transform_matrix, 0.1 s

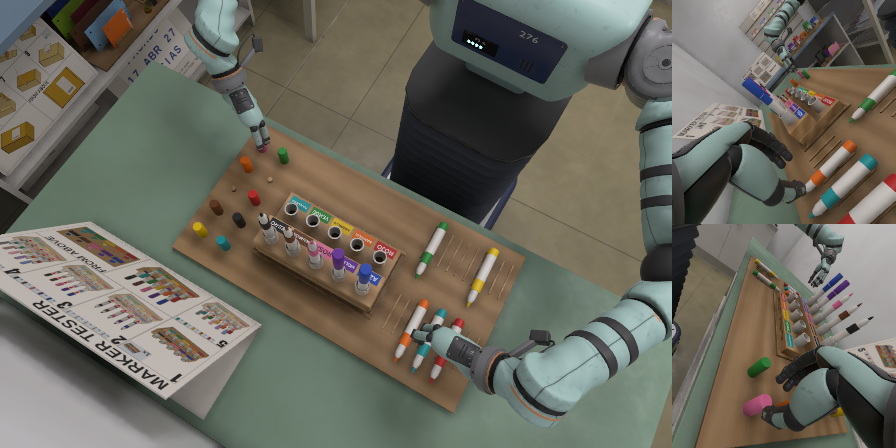R 421 -337 77, 0 0 -100, 51 86 0, 30, tips 12 19 104, 17 61 105, 3 61 106. L 597 156 113, 1 -17 -98, -5 98 -17, 27, tips 12 -19 105, 17 -59 105, 3 -59 105. Base. Camera 747 77 922, -28 -20 -94, -54 84 -2
right matrix: -0.858 0.514 -0.002 0.421 0.514 0.858 0.005 -0.337 0.005 0.003 -1.000 0.077; gripper: 0.030; thumb: 0.012 0.019 0.104; index: 0.017 0.061 0.105; middle: 0.003 0.061 0.106
left matrix: -0.999 -0.050 0.008 0.597 -0.051 0.984 -0.172 0.156 0.000 -0.173 -0.985 0.113; gripper: 0.027; thumb: 0.012 -0.019 0.105; index: 0.017 -0.059 0.105; middle: 0.003 -0.059 0.105
base: 0.000 0.000 0.000

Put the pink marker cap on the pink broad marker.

right matrix: -0.859 0.513 -0.002 0.421 0.513 0.859 0.005 -0.337 0.004 0.003 -1.000 0.069; gripper: 0.029; thumb: 0.012 0.018 0.105
left matrix: -0.999 -0.051 0.008 0.597 -0.051 0.984 -0.172 0.156 0.001 -0.173 -0.985 0.113; gripper: 0.026
